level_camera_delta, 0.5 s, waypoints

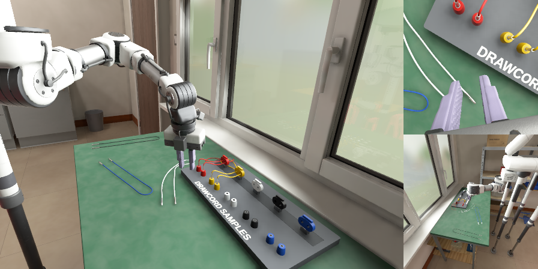R -35 352 630, 6 99 12, 95 -3 -31, 24. Base. Camera 452, 1 37 93, 100 -3 0

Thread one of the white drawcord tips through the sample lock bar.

R470542459485447505521
